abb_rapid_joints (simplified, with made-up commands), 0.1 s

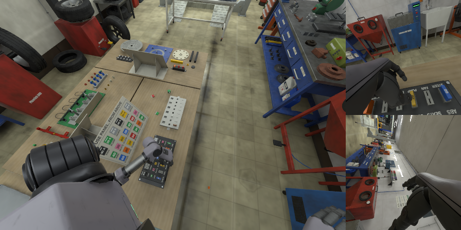R joints -11 52 135 154 46 -163, 509 -375 1269, 72 -62 -30, 67 53 52, 96, tips 15 -12 123, 26 105 124, 5 106 125, -16 106 122, -40 102 103. L joints -29 -1 118 34 -77 -40, 224 151 915, -28 -20 -94, -74 67 8, 19, tips 15 -23 125, 23 -71 125, 5 -43 74, -11 -40 66, -27 -37 59. Torso joints 668. Base. Camera 202 51 1763, 31 38 -87, 78 -63 0
T_ROB_R: MoveAbsJ [-11.4,51.5,134.7,154.2,46.1,-163.0], v10, fine, tool0;
T_ROB_R: g_MoveTo 96.0;
T_ROB_R: Set_thumb [15.0,-12.1,123.1];
T_ROB_R: Set_index [25.9,105.4,124.4];
T_ROB_R: Set_middle [5.0,106.4,125.3];
T_ROB_R: Set_ring [-16.1,106.2,121.7];
T_ROB_R: Set_little [-39.7,102.0,103.2];
T_ROB_L: MoveAbsJ [-28.6,-1.3,117.6,34.2,-76.7,-39.7], v10, fine, tool0;
T_ROB_L: g_MoveTo 18.8;
T_ROB_L: Set_thumb [15.2,-23.3,124.6];
T_ROB_L: Set_index [22.6,-71.0,125.3];
T_ROB_L: Set_middle [5.0,-43.2,74.4];
T_ROB_L: Set_ring [-11.3,-39.8,65.8];
T_ROB_L: Set_little [-27.0,-37.2,59.0];
Set_torso [667.5];
Set_base [0.0,0.0,0.0];

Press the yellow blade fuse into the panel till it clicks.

T_ROB_R: MoveAbsJ [-11.3,51.5,134.7,154.3,46.2,-163.1], v10, fine, tool0;
T_ROB_R: Set_thumb [15.0,-12.0,123.1];
T_ROB_R: Set_ring [-16.1,106.2,121.8];
T_ROB_L: MoveAbsJ [-28.8,-0.5,118.8,35.2,-77.0,-38.9], v50, fine, tool0;
T_ROB_L: g_MoveTo 19.1;
T_ROB_L: Set_thumb [13.6,-22.8,124.7];
T_ROB_L: Set_index [22.5,-71.5,125.3];
T_ROB_L: Set_middle [5.0,-43.2,74.5];
T_ROB_L: Set_ring [-11.5,-40.1,65.1];
T_ROB_L: Set_little [-27.4,-37.1,58.4];
Set_base [0.0,0.1,0.0];
